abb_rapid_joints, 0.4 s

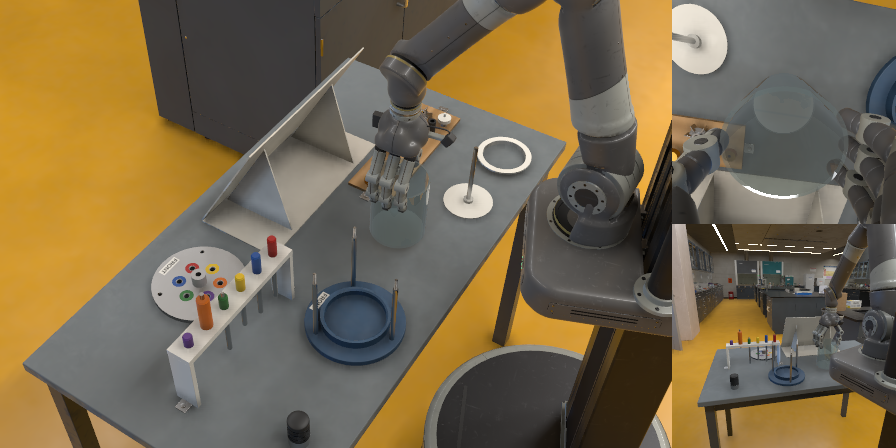R joints 22 11 2 132 -12 43 -106, 417 -130 161, 0 0 -100, 26 97 0, 114, tips 0 -69 176, 30 61 178, 0 68 178, -30 60 178. Torso joints 750. Base. Camera 291 1197 1431, 13 -67 -73, -98 -19 0
MoveAbsJ [21.8,10.9,1.9,132.0,-11.6,43.4,-105.9], vmax, fine, tool0;
g_MoveTo 114.2;
Set_thumb [0.0,-69.4,176.0];
Set_index [30.3,60.8,178.1];
Set_middle [0.0,68.1,178.4];
Set_ring [-30.3,59.7,178.1];
Set_torso [749.7];
Set_base [0.0,0.0,0.0];

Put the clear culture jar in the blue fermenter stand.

MoveAbsJ [21.8,1.4,1.9,127.2,-16.1,60.2,-111.1], vmax, fine, tool0;
g_MoveTo 99.6;
Set_thumb [0.0,-47.2,176.2];
Set_index [30.3,46.8,178.1];
Set_middle [0.0,56.1,179.4];
Set_ring [-30.3,45.8,178.1];
